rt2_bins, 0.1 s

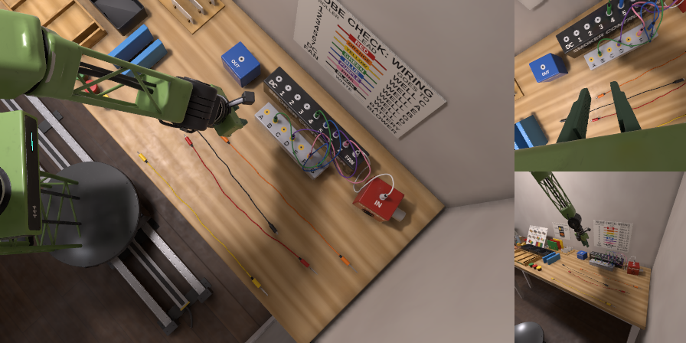R 796 86 243, 35 14 -93, 38 -93 0, 34. Camera 826 -223 1188, -1 17 -99, 99 -14 -3

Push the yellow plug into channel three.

0 122 128 128 127 134 123 172
